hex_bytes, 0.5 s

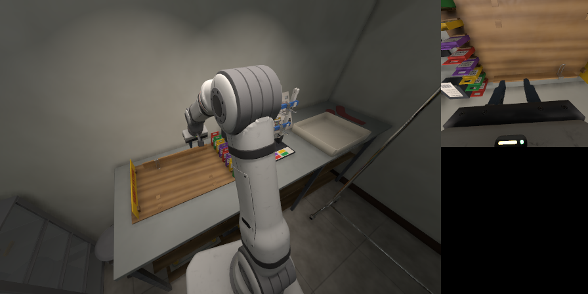R -133 504 596, -15 94 32, -89 1 -45, 39. Base. Head -14 41. Camera 715, 0 66 75, 100 0 0

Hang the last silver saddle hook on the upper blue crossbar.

698D10B078027E5808A64800800800800800
